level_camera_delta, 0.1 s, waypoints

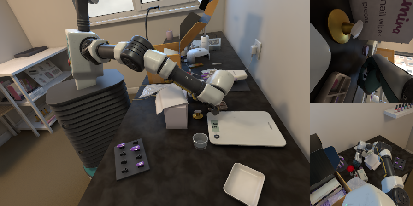R 150 438 682, 31 66 68, -93 6 37, 0, tips 18 38 106, 19 52 108, 6 45 64, -10 42 58, -22 42 52. Base. Camera 1195, -9 55 83, 99 16 0

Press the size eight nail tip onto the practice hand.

R500500500t500504497i501495497m500500500r500500500l501500500 B500500500
